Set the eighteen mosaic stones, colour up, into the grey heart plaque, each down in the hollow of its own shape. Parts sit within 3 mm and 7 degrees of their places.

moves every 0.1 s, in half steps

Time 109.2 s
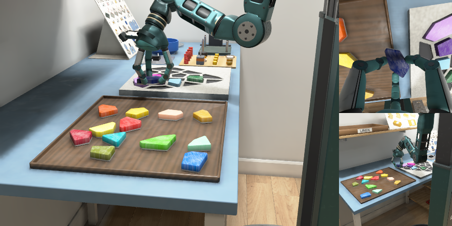C518 R489577572498600505575498566044t500472652i529517652m475515652e557538548

R534504609512512502500i492497498m506500499
R525506583508510500500i492497498m506500499
R518504551506506500500i492497498m506500499
R510502524i492497498m506500499
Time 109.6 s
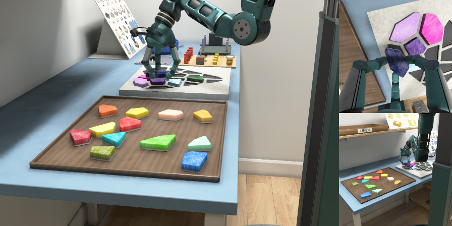C518 R495578591498599511580495560044t500472652i529517652m475514652e557538551

R502502507502500499500i492497498m506500499
R500500500i492497498m506500498
Ri492497498m506500498
Ri492497498m506500498
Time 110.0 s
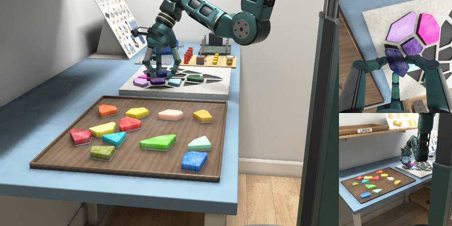C518 R495579592498599512580494560044t500472652i529517652m475514652e557538552

Ri492497498m505500499
Ri492497498m505500499
Ri492497498m505500499
R500502500i492497497m506500498
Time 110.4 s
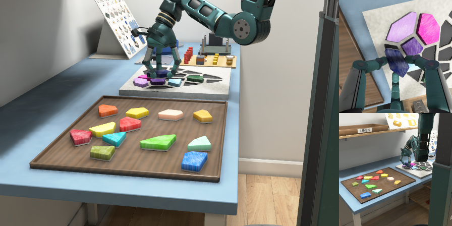C518 R495579591498599512580494560044t500472652i529517652m475515652e557538552

R499512498i492497497m506500498
R499522496500502500500i492497497m506500498
R499526498i492497498m505500499
R501526498i492497498m505500499
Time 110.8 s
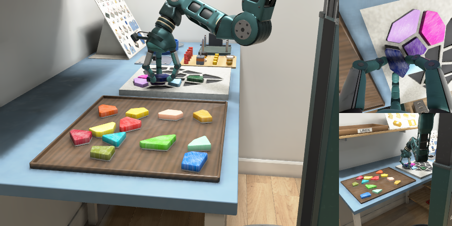C518 R495583591499599512580494559044t500472652i529517652m475514652e558538551

R501522498i492498498m505500499
R500518500i492497498m506500499
R500510500i491497498m506500499
R500506500i491497498m506500499
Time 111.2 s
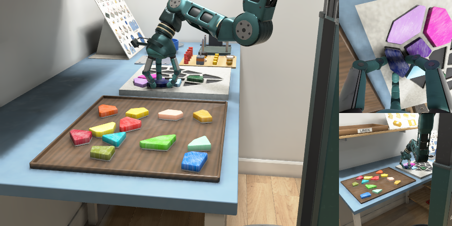C518 R495587591499599512580494559044t500472652i529517652m475514652e558538550

Ri492498498m506500498
Rt500503499i492498498m506500498
Ri492498498m506500498
Ri492498498m505500499
